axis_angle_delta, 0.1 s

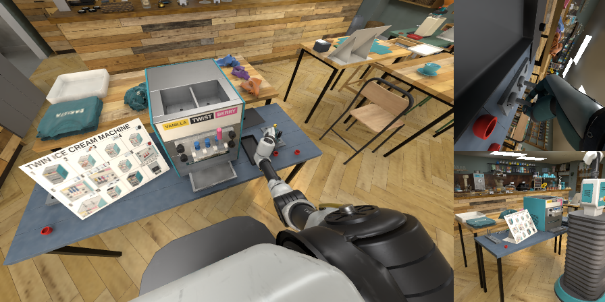R 530 -518 779, -1 -86 -50, 100 -1 0, 0, tips 15 35 124, 16 57 125, 7 44 66, -10 41 58, -21 40 52. Base. Head -20 52. Camera 77 -30 1450, 56 -21 -80, -34 -94 1

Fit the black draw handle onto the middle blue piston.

position: 0.0 0.0 0.0; gripper: 0.0; thumb: 0.1 1.4 -0.5; index: 0.2 -1.3 -0.5; middle: 0.0 0.1 -0.2; ring: 0.0 0.1 -0.2; little: 0.0 0.1 -0.1
base: 0.0 0.0 0.0
